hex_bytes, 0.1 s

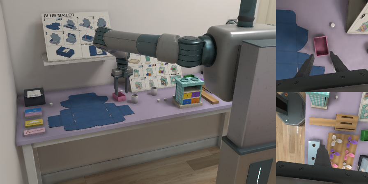R 585 542 1730, 0 100 0, -30 0 95, 0. L -98 700 1624, -5 100 8, 84 0 54, 63. Base. Camera 762, 1 39 92, 100 -1 0

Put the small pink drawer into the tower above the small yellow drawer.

800800800800800800FFF800800800800800800820800800800
